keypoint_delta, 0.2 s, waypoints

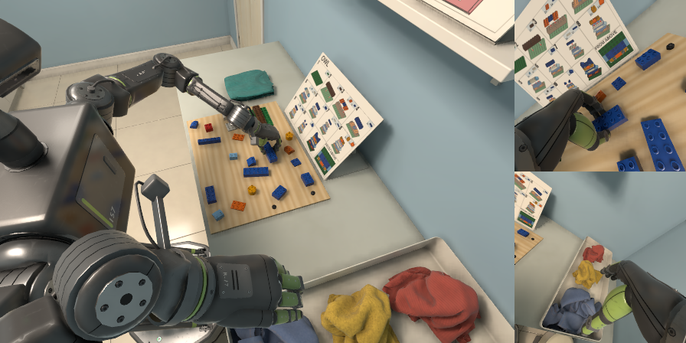R -22 406 86, 0 100 0, 99 0 16, 96, tips 15 -12 123, 21 106 124, 4 106 125, -13 107 122, -28 104 102. L 26 778 682, 0 100 0, -94 0 -34, 26, tips 15 -25 124, 23 -66 126, 6 -66 125, -10 -41 58, -21 -40 53. Base. Camera 820, -2 80 60, 100 3 0

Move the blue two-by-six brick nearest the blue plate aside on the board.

R500500500 L492507512513500504486501494t503469489i498516495m500515494r500499498l500499498 B500500500
